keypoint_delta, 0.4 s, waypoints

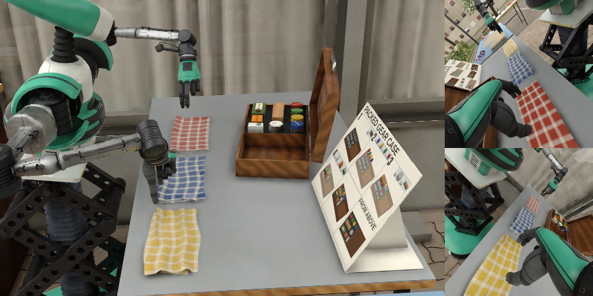R -188 718 1170, 1 100 0, -5 0 100, 69, tips 15 5 125, 24 89 125, 6 89 125, -10 40 66, -21 39 59. L -155 745 1820, -1 100 0, -4 0 100, 69, tips 15 -5 125, 24 -89 126, 6 -89 125, -10 -40 66, -22 -39 60. Base. Camera 1702, -1 46 89, 100 3 0

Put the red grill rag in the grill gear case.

R500500500501500495500500504t500500500i500500500m500499500r500500500l500500499 L503623502501502503497500494t500500500i500500500m500500500r500500500l500500500 B500500500
